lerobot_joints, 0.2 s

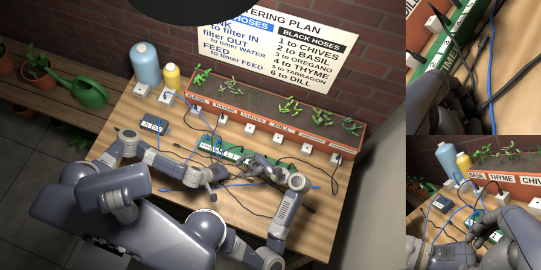R joints 80 50 -66 91 111 -92 2, 392 -233 1020, -42 75 -51, 88 47 -4, 28, tips 15 25 124, 24 68 125, 6 68 125, -10 40 66, -22 39 60. L joints -3 54 -89 93 22 -74 63, 367 -160 847, 0 0 -100, -81 59 0, 3, tips 18 -34 106, 18 -61 109, 6 -43 74, -10 -40 66, -22 -39 60. Torso joints 586. Base. Camera -105 -300 2372, 39 17 -91, 37 -93 -2
{"right_j1.pos": 80.4, "right_j2.pos": 50.3, "right_j3.pos": -66.0, "right_j4.pos": 91.2, "right_j5.pos": 111.4, "right_j6.pos": -91.9, "right_j7.pos": 2.4, "right_grip.pos": 29, "right_thumb_x.pos": 15.0, "right_thumb_y.pos": 25.1, "right_thumb_z.pos": 124.1, "right_index_x.pos": 23.9, "right_index_y.pos": 68.4, "right_index_z.pos": 125.1, "right_middle_x.pos": 6.2, "right_middle_y.pos": 68.3, "right_middle_z.pos": 125.1, "right_ring_x.pos": -9.9, "right_ring_y.pos": 39.9, "right_ring_z.pos": 65.8, "right_little_x.pos": -21.6, "right_little_y.pos": 39.4, "right_little_z.pos": 59.6, "left_j1.pos": -2.9, "left_j2.pos": 54.3, "left_j3.pos": -89.4, "left_j4.pos": 93.0, "left_j5.pos": 21.6, "left_j6.pos": -73.7, "left_j7.pos": 63.1, "left_grip.pos": 3, "left_thumb_x.pos": 17.8, "left_thumb_y.pos": -34.0, "left_thumb_z.pos": 106.2, "left_index_x.pos": 18.1, "left_index_y.pos": -61.0, "left_index_z.pos": 108.7, "left_middle_x.pos": 6.2, "left_middle_y.pos": -43.3, "left_middle_z.pos": 74.4, "left_ring_x.pos": -10.0, "left_ring_y.pos": -40.3, "left_ring_z.pos": 66.1, "left_little_x.pos": -21.5, "left_little_y.pos": -39.0, "left_little_z.pos": 59.6, "t1.pos": 586.1, "forward.pos": 0.0, "left.pos": 0.0, "turn_left.pos": 0.0}

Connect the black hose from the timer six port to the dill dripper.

{"right_j1.pos": 80.4, "right_j2.pos": 50.3, "right_j3.pos": -66.0, "right_j4.pos": 91.2, "right_j5.pos": 111.5, "right_j6.pos": -91.9, "right_j7.pos": 2.4, "right_grip.pos": 29, "right_thumb_x.pos": 15.0, "right_thumb_y.pos": 24.8, "right_thumb_z.pos": 124.0, "right_index_x.pos": 23.9, "right_index_y.pos": 68.5, "right_index_z.pos": 125.0, "right_middle_x.pos": 6.2, "right_middle_y.pos": 68.3, "right_middle_z.pos": 125.1, "right_ring_x.pos": -9.9, "right_ring_y.pos": 39.8, "right_ring_z.pos": 65.7, "right_little_x.pos": -21.5, "right_little_y.pos": 39.5, "right_little_z.pos": 59.3, "left_j1.pos": -2.9, "left_j2.pos": 54.2, "left_j3.pos": -89.5, "left_j4.pos": 92.9, "left_j5.pos": 21.8, "left_j6.pos": -73.7, "left_j7.pos": 63.0, "left_grip.pos": 3, "left_thumb_x.pos": 17.8, "left_thumb_y.pos": -33.0, "left_thumb_z.pos": 106.2, "left_index_x.pos": 18.1, "left_index_y.pos": -60.0, "left_index_z.pos": 107.6, "left_middle_x.pos": 6.2, "left_middle_y.pos": -43.3, "left_middle_z.pos": 74.5, "left_ring_x.pos": -10.0, "left_ring_y.pos": -39.9, "left_ring_z.pos": 65.6, "left_little_x.pos": -21.0, "left_little_y.pos": -39.0, "left_little_z.pos": 59.2, "t1.pos": 585.9, "forward.pos": 0.2, "left.pos": -0.1, "turn_left.pos": 0.0}
